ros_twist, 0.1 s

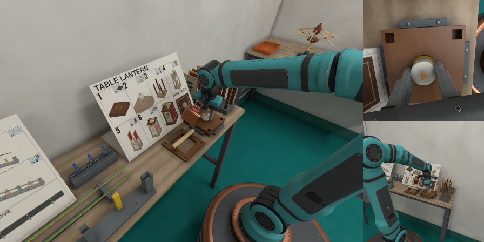R 486 -26 829, 5 -15 -99, -95 -32 0, 36. Base. Camera 82 524 1372, 54 -53 -66, -66 -75 6

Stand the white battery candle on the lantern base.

twist: {linear: {x: 0.000, y: 0.000, z: 0.000}, angular: {x: 0.00, y: 0.00, z: 0.00}}
gripper: {position: 0.026}
cmd_vel: {linear: {x: 0.000, y: 0.000}, angular: {z: 0.00}}
